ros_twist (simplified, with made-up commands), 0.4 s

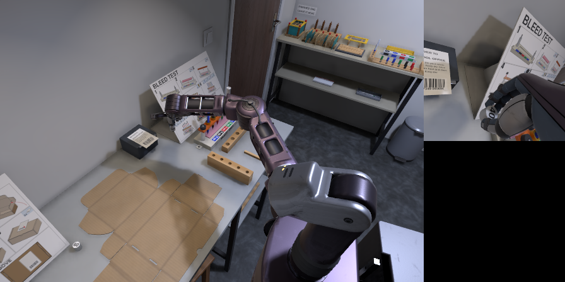R 570 -487 154, 0 0 -100, 52 -85 0, 14, tips 13 26 105, 21 52 105, 5 53 105, -8 35 47, -18 34 43. Base. Camera 155 226 843, 23 -69 -69, -94 -35 3

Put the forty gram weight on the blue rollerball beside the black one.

twist: {linear: {x: -0.125, y: -0.176, z: 0.094}, angular: {x: 0.01, y: 0.00, z: 0.43}}
gripper: {position: 0.000}
thumb: {thumb_x: 0.000, thumb_y: 0.000, thumb_z: 0.000}
index: {index_x: 0.000, index_y: 0.000, index_z: 0.000}
middle: {middle_x: 0.000, middle_y: 0.000, middle_z: 0.000}
ring: {ring_x: 0.000, ring_y: 0.000, ring_z: 0.000}
little: {little_x: 0.000, little_y: 0.000, little_z: 0.000}
cmd_vel: {linear: {x: 0.000, y: 0.000}, angular: {z: 0.000}}
